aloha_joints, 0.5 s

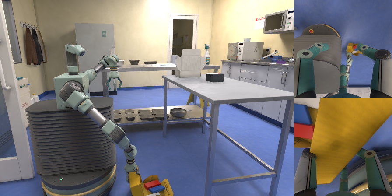R joints 47 19 -114 63 -132 50 56, 384 -157 144, -2 0 -100, -100 5 2, 34, tips 0 -33 146, 16 13 145, -16 14 145. L joints 128 53 -96 137 -93 110 77, 300 220 774, 0 0 -100, 87 50 0, 79, tips 0 48 146, 41 -24 146, -41 -23 147. Torso joints 20. Base. Camera 313 -1306 1071, 17 95 -25, 98 -17 -1
[2.237, 0.926, -1.681, 2.383, -1.619, 1.925, 1.337, 0.56, 0.000, 0.048, 0.146, 0.041, -0.024, 0.146, -0.041, -0.023, 0.147, 0.826, 0.330, -1.984, 1.095, -2.312, 0.874, 0.972, 0.24, 0.000, -0.033, 0.146, 0.016, 0.013, 0.145, -0.016, 0.014, 0.145, 0.020, 0.000, 0.000, 0.000]

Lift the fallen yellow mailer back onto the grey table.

[2.237, 0.926, -1.681, 2.383, -1.619, 1.925, 1.337, 0.56, 0.000, 0.047, 0.147, 0.042, -0.024, 0.147, -0.041, -0.024, 0.147, 0.837, 0.349, -2.004, 1.136, -2.380, 0.855, 0.985, 0.29, 0.000, -0.035, 0.146, 0.022, 0.013, 0.146, -0.022, 0.012, 0.146, 0.020, 0.000, 0.000, 0.000]
